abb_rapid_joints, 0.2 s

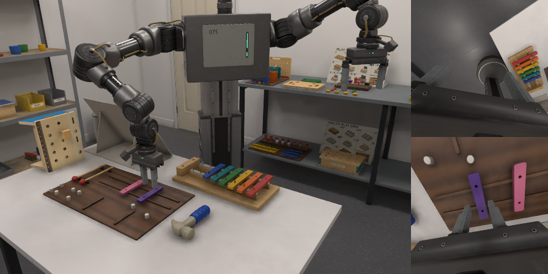R joints 83 47 -121 104 -55 -13 7, 438 -354 68, 0 0 -100, -67 -74 0, 36. L joints 129 38 -130 97 -72 28 143, 536 353 401, 0 0 -100, 0 -100 0, 110. Torso joints 815. Base. Camera 1507 -284 643, -93 12 -36, 14 99 -3
T_ROB_R: MoveAbsJ [82.7,47.2,-121.3,104.5,-55.1,-13.2,6.8], vmax, fine, tool0;
T_ROB_R: g_MoveTo 35.8;
T_ROB_L: MoveAbsJ [129.5,37.5,-130.3,97.2,-72.4,28.3,143.1], vmax, fine, tool0;
T_ROB_L: g_MoveTo 110.0;
Set_torso [814.6];
Set_base [0.0,0.0,0.0];

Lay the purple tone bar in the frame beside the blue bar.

T_ROB_R: MoveAbsJ [81.5,46.9,-121.5,103.4,-54.1,-14.1,5.6], vmax, fine, tool0;
T_ROB_L: MoveAbsJ [129.5,37.5,-130.3,97.3,-72.5,28.3,143.2], vmax, fine, tool0;
